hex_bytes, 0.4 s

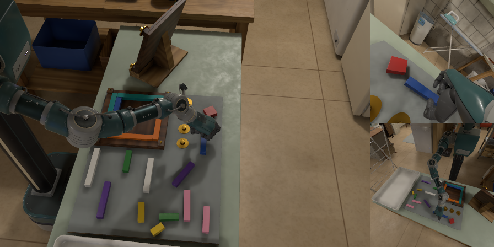R 67 1110 758, 0 100 -1, 100 0 -7, 18, tips 17 24 106, 17 70 108, 7 44 74, -10 41 66, -22 39 60. Base. Camera 1144, 0 81 59, 100 1 0

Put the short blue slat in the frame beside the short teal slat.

80A809897800800800E6680184280080D7A1801800800800800800800800800800800800800
